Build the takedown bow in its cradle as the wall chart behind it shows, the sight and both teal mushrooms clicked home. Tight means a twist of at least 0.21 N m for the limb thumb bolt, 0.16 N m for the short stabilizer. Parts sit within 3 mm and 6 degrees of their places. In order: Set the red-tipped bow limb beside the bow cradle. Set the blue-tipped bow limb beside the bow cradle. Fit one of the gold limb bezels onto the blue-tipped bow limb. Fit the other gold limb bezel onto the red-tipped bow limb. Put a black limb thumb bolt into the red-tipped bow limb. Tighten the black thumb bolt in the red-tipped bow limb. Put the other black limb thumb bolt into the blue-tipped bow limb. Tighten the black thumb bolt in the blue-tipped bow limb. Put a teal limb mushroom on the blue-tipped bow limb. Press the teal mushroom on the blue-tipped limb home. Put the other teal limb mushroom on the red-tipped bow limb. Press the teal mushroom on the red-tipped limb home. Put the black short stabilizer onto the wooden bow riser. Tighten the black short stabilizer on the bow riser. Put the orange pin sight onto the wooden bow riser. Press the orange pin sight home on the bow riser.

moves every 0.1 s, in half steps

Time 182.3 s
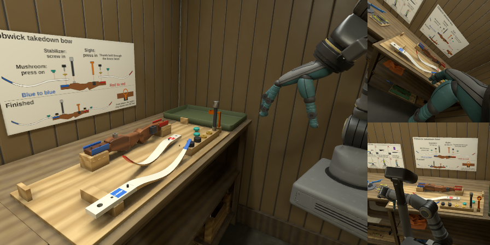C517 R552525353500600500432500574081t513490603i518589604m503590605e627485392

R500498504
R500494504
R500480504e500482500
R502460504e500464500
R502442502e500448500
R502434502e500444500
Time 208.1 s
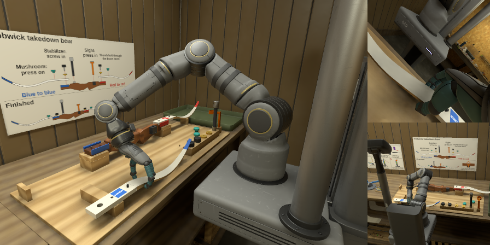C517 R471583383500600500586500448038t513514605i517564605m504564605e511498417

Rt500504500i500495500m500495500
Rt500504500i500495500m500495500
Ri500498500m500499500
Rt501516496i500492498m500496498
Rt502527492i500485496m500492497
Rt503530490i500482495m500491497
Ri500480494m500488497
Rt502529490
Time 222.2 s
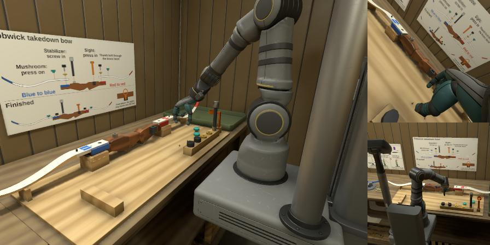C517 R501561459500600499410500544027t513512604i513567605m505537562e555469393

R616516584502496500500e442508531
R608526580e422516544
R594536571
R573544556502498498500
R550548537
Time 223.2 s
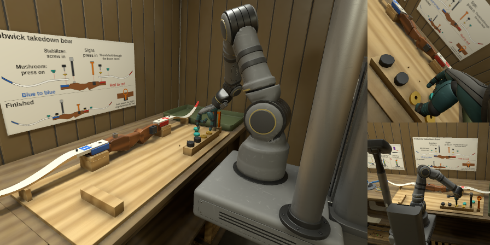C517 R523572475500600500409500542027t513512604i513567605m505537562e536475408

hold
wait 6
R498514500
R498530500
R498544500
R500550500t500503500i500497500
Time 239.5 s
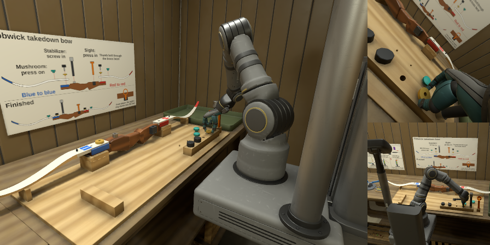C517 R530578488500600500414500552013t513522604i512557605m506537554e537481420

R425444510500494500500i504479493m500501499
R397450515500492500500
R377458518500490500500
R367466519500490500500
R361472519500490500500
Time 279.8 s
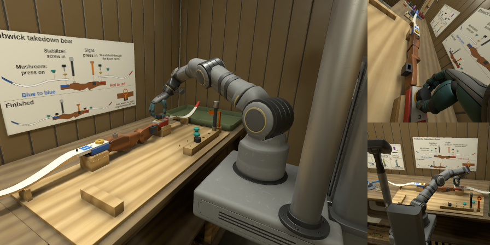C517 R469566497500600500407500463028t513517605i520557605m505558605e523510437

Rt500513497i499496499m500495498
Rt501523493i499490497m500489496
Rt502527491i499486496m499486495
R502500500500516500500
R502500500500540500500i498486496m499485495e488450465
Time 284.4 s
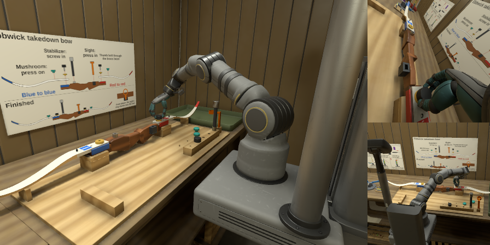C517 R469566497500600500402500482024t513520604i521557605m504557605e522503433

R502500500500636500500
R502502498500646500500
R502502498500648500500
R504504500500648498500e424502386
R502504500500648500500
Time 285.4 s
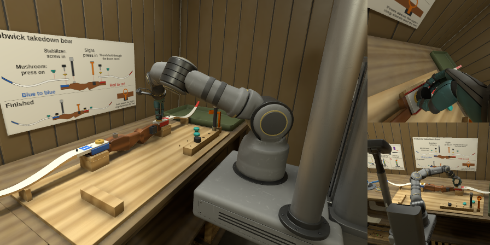C517 R469566497498600498525502597024t513520604i521556605m504556605e495512399

R500500500502632496500t501510498i499495499m500495499
R502502500500610496500t501500500i500501500m500500499
R504502498500560496500t503499500i500502500m500501499
R504502498500504498500t503499500i500502500m500501499
R502502498498446498500t502499500i500503500m500502500e472482422
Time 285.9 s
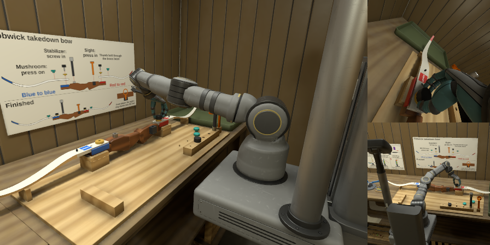C517 R469566497499600500578500563029t512517605i521558605m504559605e498524416

R500500496498400500500t502497500i500504500m500503500
R502500498500370498500i500503500
R506500498502358500500i500501500m500502500
R508504498502354498500t500499500m500501500e546370472
R508504500502352498500t499501500m501500500e583358528
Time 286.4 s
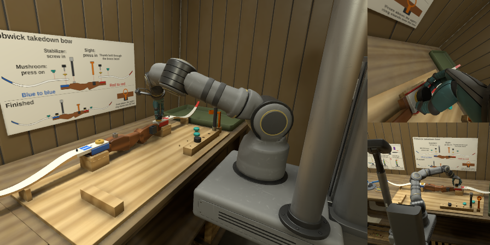C517 R469566497499600498507502600035t514515605i521561605m504562605e497508398

R506504500502352498500i499500500e610370576
R502498500502352500500
R500492502504350502500i499500500
R498488502504350504500e580492612
R498488502502348504500m500500501
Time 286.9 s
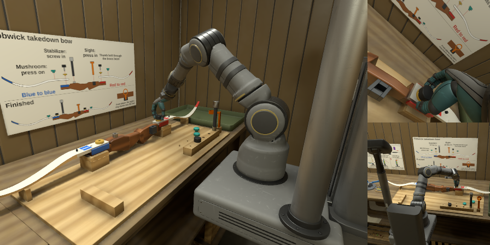C517 R470567496502600499418502558034t513516605i520562605m505562605e517490416

R500492502500350504500
R504498504498360502500t500505500i500495500m500501500
R506502504498380502500
R508502502498414500500t499500500i500495500
R506504500498450500500i500495500
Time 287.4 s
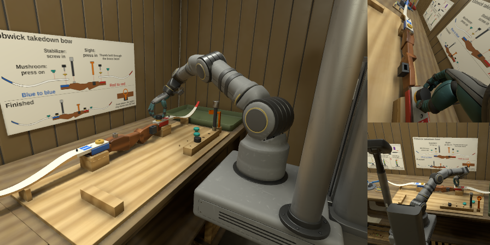C517 R469566497500600501404500472031t514517605i520558605m505563605e522506436

Rt499505499i500498500m500498500
Rt501516496i499493498m500493498
Rt502525493i499489496m500489497
R502500500t502518495m500493498
R500500500500504500500t501518495i499488496m500493498
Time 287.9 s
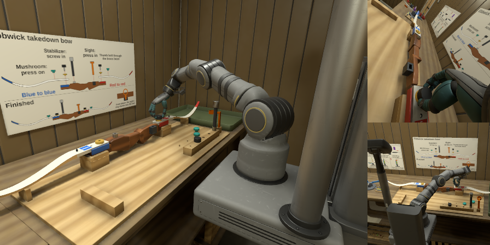C517 R470566497500600500407500463025t513521604i520558605m505559604e523511438

R500500500500524500500i498488497
R500500500500552500500t501519495
R500500500500590500500t502519494i498488497m500493498e486404425
R500500500500620500500t502520494m500492498
R500500500500640500500t503522493i498487496
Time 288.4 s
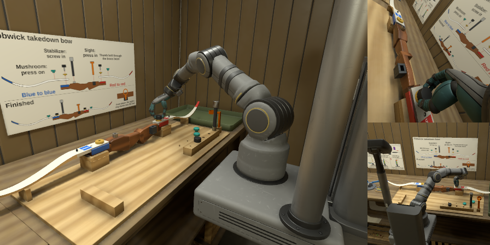C517 R469566497500600500400500501025t512521604i521557605m506559604e521498429

R502500500500648498500t503524492i498486496m499490497
R502502500500648498500t503525491i497485495
R504504502500648498500t504525491e416510385
R504504502502648500500m500489496
R502502504502648498500
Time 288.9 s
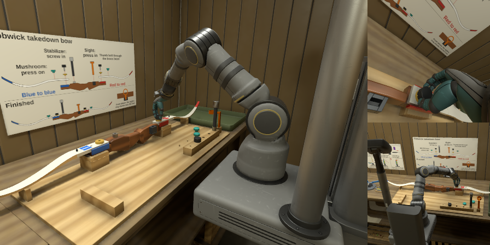C517 R469566496500600498449502586024t514522604i520558605m505560604e510492407

R502498504504648498500
R500498504502650496500
R500498502502650496500
R502500502502648496500t500519494i499488497m499493498
R504500500502630496500t501507498i500496499m500498499
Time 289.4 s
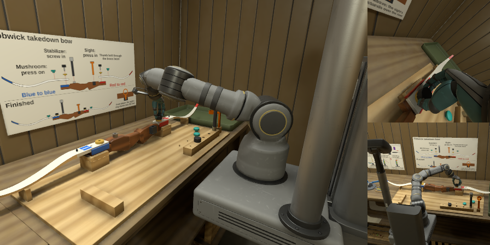C517 R469566497498600499547502588024t513521604i520557605m505559604e495518403

R504502500502602496500t502500500i500501500m501500500
R506502500500548496500t503499500i500502500m501501500
R506502498500492498500t502499500i499503500m500501500e493504486
R504500498498436498500t502499500i500503500m500502500e471476410
R502500498500394500500t501499500
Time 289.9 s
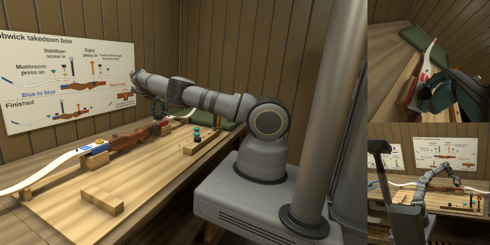C517 R469566497499600500571501571030t514518604i520560605m506561605e496523411

R504498498500368498500m500500499
R506502498502356498500m500498500e520388429
R506504498502352498500t499498500m500499500
R506506498502352498500t499499500
R504502500502352500500e616370586
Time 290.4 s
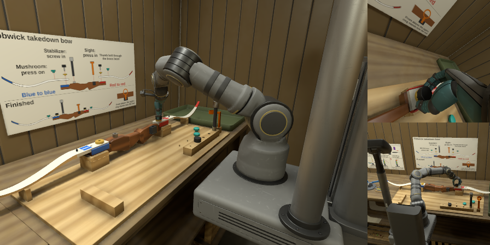C517 R470567497500600498483502598032t514516604i520562605m506561604e501501400

R502496500502352500500t499500500m500501501
R498490502502350502500
R498488502504348502500i499499500
R498490502502348504500e548544609
R500494502500350504500t499501500i500499500m499498500
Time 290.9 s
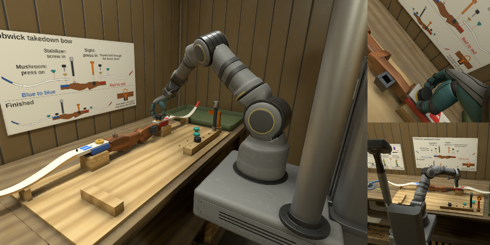C517 R469566497501600500407501536033t513516604i520562605m506562605e520492421

R504500502498364502500t499505500i500495500m500495500
R506502500498386502500m500495500
R508502500498422500500t499500500i500495500m500495500
R506504500498456500500i500495500m500499500
Rt500508498i500496499m500496498
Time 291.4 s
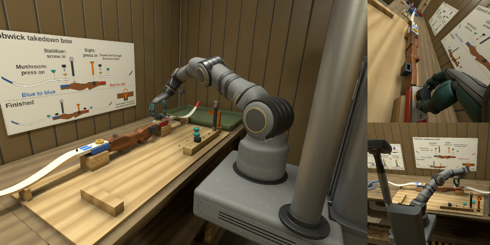C517 R469566497500600500406500465028t513517605i520557606m505558606e523509437

Rt501519495i499492497m500491496
Rt502527491i498487495m499487494
Ri498486496m499486495
R502502500500504498500t502525492i498486496
R502502500500516498500
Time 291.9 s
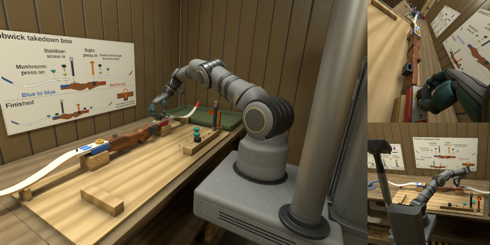C517 R469566497500600500407500463024t513520604i520557605m505557605e523510438

R502502500500530498500
R502502500500550500500
R502502500500564500500
R504502500500572500500
R502502500500574498500
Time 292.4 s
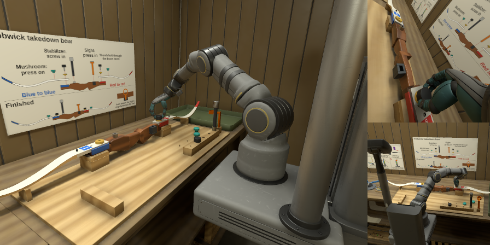C517 R469566497499600500400499499024t512520604i520557605m505557605e522499431

R502502500500574500500e487450443
R502502500500574500500
R502502500500576500500
R502502500500576500500
R502502500500576498500
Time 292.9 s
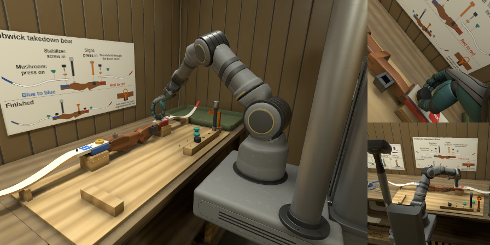C517 R469566497500600500413499549024t512521604i520557605m505557605e520490420

R504502500498574498500
R504502500498574498500
R502502500500576500500
R502502500500576500500
R502502500500576500500e429546434
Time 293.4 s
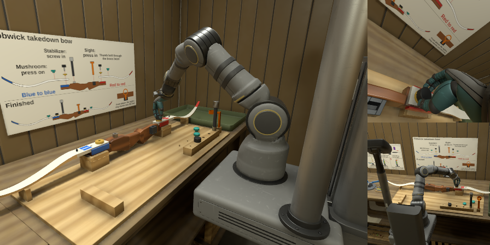C517 R469566497500600500449500586024t512521604i520557605m505557605e512490409

R502502500500574500500
R502502500500574498500
R500502500500576498500
R500502500500576498500
R500502500502576498500
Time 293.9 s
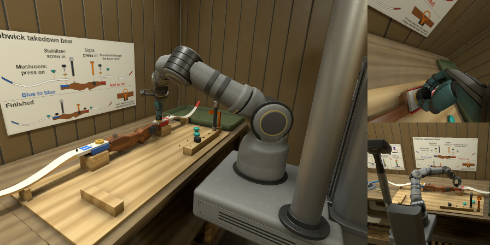C517 R469566497499600500498500600024t512520604i521557605m505557605e499503398

R500502500502576498500
R502502500500576498500
R502502500500576498500
R502502500500576500500t505525491
R502502500500576500500
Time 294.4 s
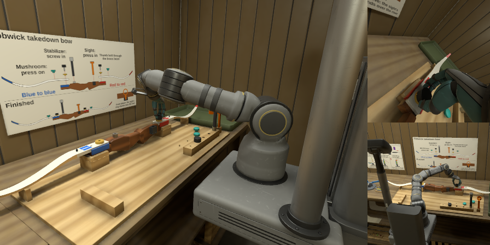C517 R469566497500600500548500588024t510520604i521556605m505558605e494517401

R502502500498576500500
R502502500498570500500t508525491m500486494
R504502498498552500500
R504502498500534500500t511526491
R502502498500522500500
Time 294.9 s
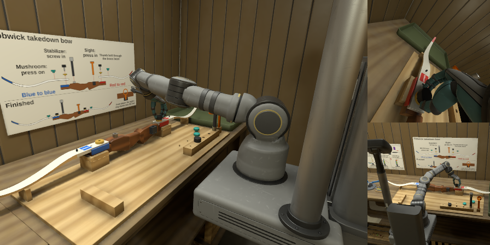C517 R469566497500600500577500564023t507520604i521555605m507558605e498523415

R502498500500500500500
Rt513526491m498485494
hold
Rt514527491
hold
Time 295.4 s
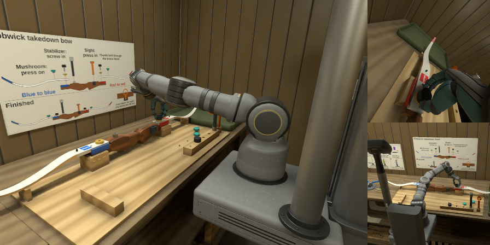C517 R469566497500600500576500565024t508520604i521555605m506558605e498523415

hold
R500500500500490500500t514527490i497488496
R500500500500478500500t513525492i497489497m498487495
R502500500500468500500t507511498i499495499m499494498
R502498500500464500500t499500500i501500500m501500500
R502492500500472500500t499499500i500501500m501501500
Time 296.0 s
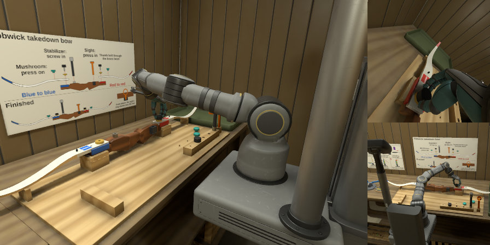C517 R469566497500600500565500576026t510519604i521556605m506558605e496521409

R500480500t498499500i500501500m501502500
R500470500t499499500i500502500m500503500
R500462500t499497499i500503499m500504499
R502466500t502494500i499508500m500507500
R502474500t503495500m499504500
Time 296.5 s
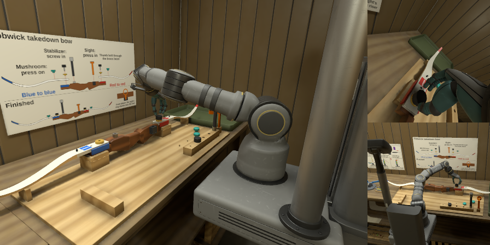C517 R469561497500600500560500580035t509515604i521560605m506563605e496518407

Rt503498500
Rt502500500
hold
hold
R504492496500492500500t501498500i500502500m500502500
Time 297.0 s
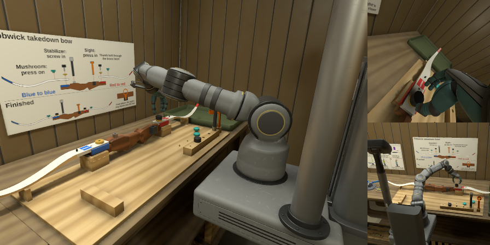C517 R469559497500600500560500580040t512513604i520565606m506565605e496517407

R512486493500484500500
R525486483500470500500
R537490474500458500500e498454422
R548500464500444500500e507440408
R556506459500436500500
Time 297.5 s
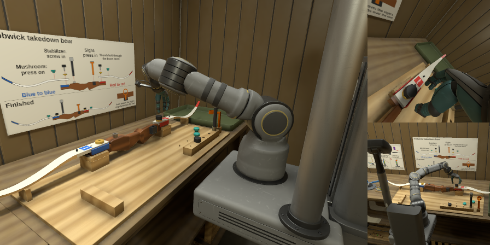C517 R475557493499600500538500593044t513511604i520567606m506567605e496510396

R562512455500430500500
R565516453500428500500
R567518453500426498500
R567520453500426498500
R565520453500426498500
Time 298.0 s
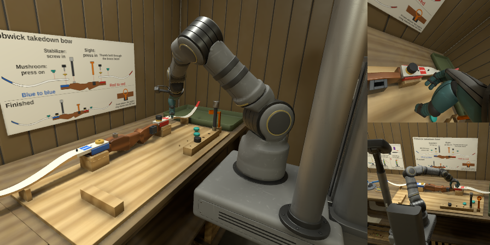C517 R488560483499600500488500599044t513511604i520567606m506567605e509488386

R565520453500426498500
R563518453500426500500
R562516455500426500500
R560510455500426500500
R560508455500426500500
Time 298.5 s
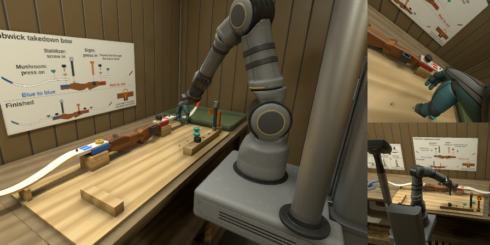C517 R501564474500600499441500581044t513511604i520567606m506567605e540471397

R560510455502424500500
R558514457502424500500
R556516459502428500500
R550518463500436500500
R542520470500448500500
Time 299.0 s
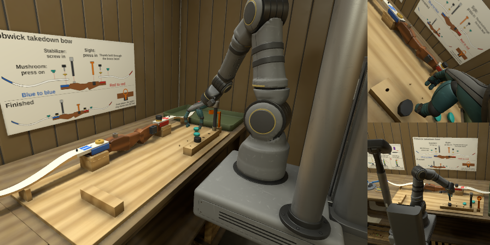C517 R512567465500600500410500544044t513511604i520567606m506567605e549470398

R531520478500460500500
R521516487500474500500
R513514491498484500500
hold
hold
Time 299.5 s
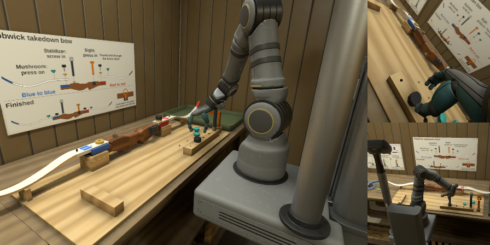C517 R515570462499600500404499529044t513511604i520567606m506567605e547470401

R500502502500500498500
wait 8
R498500500
hold
hold
R498514500
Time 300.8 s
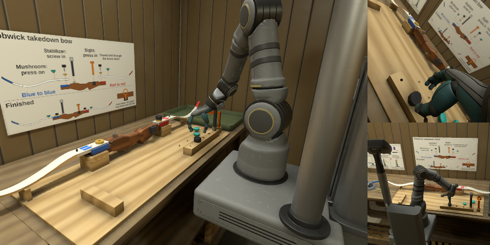C517 R515570462500600500404500529044t513511604i520567606m506567605e547470401

R498530500
R500546500e460516528
R500550500t500503500i500497500m500497500
R500542500t500506500i500495500m500495500
R500528500i500495500m500495500
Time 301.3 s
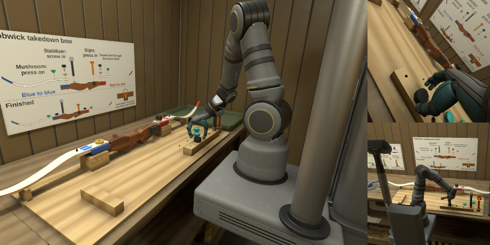C517 R515578462500600500404500529039t513513604i520565606m506565605e541473405

R500514500t500505500i500494500m500495500
Rt500504500i500494500m500495500
Rt500504500i500494500m500495500
Ri500494500m500495500
Rt500499500i500498500m500499500
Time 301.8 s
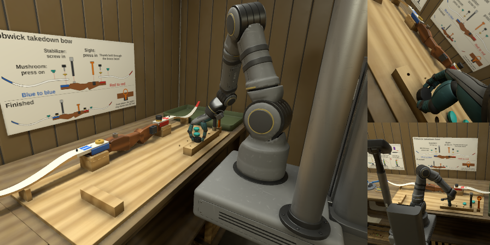C517 R515580462500600500404500529028t513518604i521557606m506558605e540474406

Rt500510498i499494498m500496498
Rt502520495i498490497m499492497
Rt503527491i498487495m499488495
Ri498487496
Rt503527491i498485495m500488495
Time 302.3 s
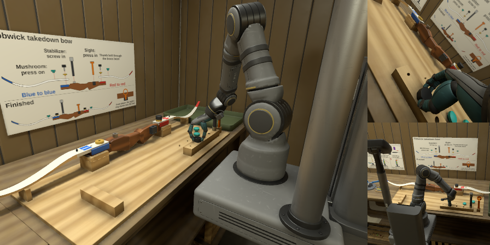C517 R515580462500600500404500529024t513520604i520556605m505557605e540474406

hold
hold
R498486502
R498472500
R498452500
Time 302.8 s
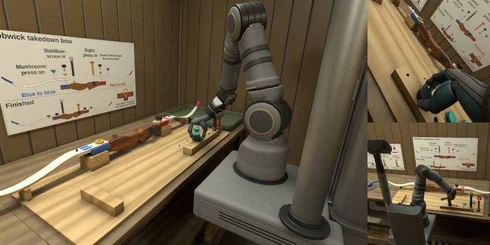C517 R515578462500600500404500529024t513520604i521556605m505557605e541473405

R494440498500498500500
R482442493500492500500
R469450488500484500500
R445462477500472500500
R420468468500462500500
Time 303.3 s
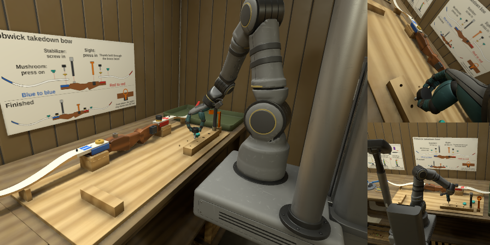C517 R511568460500600500403500522024t513520604i521556605m505557605e548470399

R396470456500450500500
R379472448500444500500
R371476443498438502500
R367478441498438502500
R367478443498436502500
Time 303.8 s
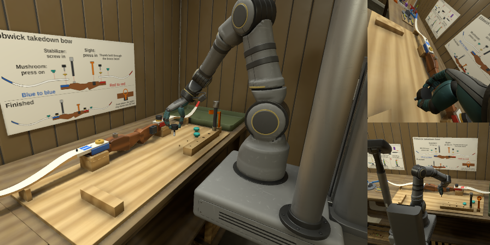C517 R488563450500600500401500484024t513520604i521556605m505557605e541471399

R367478441500436500500
R367478441500436500500
R367478441500436502500
R367478443500438502500
R367478443500436502500e411556513
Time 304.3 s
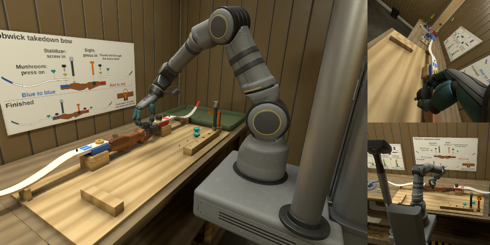C517 R461558439500600500418500443024t513520604i521556605m505557605e526478402

R367480443500438502500
R369482443500438502500
R377484447500442502500
R390486452500448502500
R412492461500458502500
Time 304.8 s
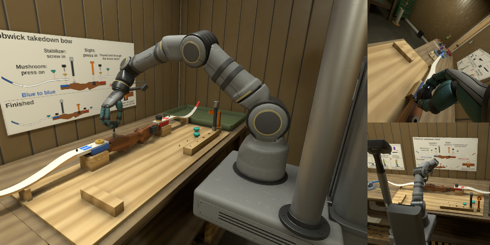C517 R435555427500600500448500414024t513520604i521556605m505557605e508494406

R435498473500468502500
R459502482500480502500
R476502491500488502500
R488502495
hold
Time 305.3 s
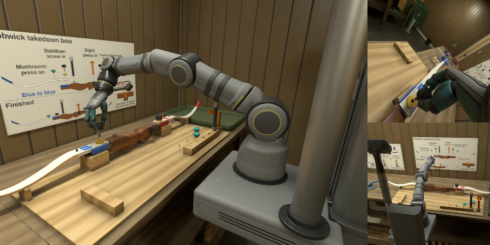C517 R426555423500600500462500407024t513520604i521556605m505557605e501507410

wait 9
R502498502
hold
hold
R504506502
R504516502
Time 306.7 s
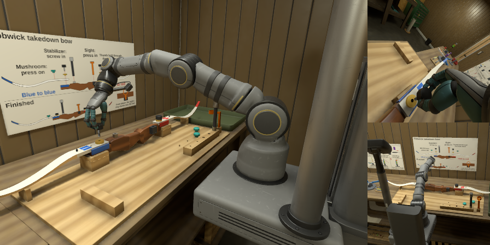C517 R426556423500600500462500407024t513520604i521556605m505557605e501507410

R504520502
R502520502
R502516502
R502512502
hold
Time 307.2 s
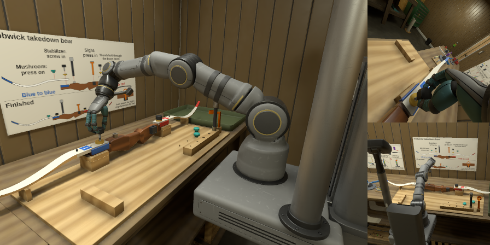C517 R427559424499600500462500407024t513520604i521556605m505557605e501507410

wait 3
Rt504527490m500489496
hold
hold
R500494502
R500486502
